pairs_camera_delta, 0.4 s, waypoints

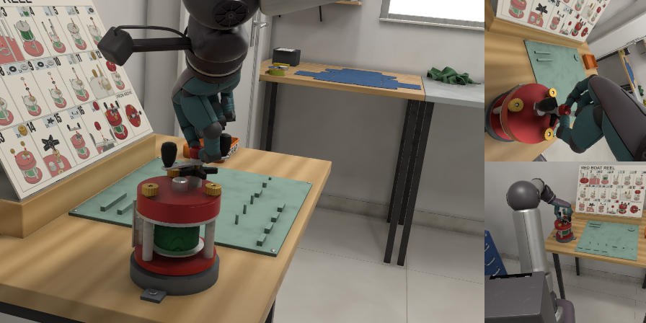R -46 -1 677, 14 91 38, -38 -31 87, 3, tips 17 34 106, 18 59 108, 7 45 62, -10 43 56, -22 42 51. Base. Camera 339, 8 -95 -29

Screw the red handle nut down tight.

position x=+0 y=+0 z=+0 rotation rx=-0.1 ry=+0.2 rz=+0.1 grip=-3 thumb thumb_x=+6 thumb_y=+22 thumb_z=-14 index index_x=+5 index_y=-20 index_z=-14 middle middle_x=+0 middle_y=-1 middle_z=+1 ring ring_x=+0 ring_y=+0 ring_z=+0 little little_x=+1 little_y=-1 little_z=+1 | base forward=+0 left=+0 turn_left=+0.0
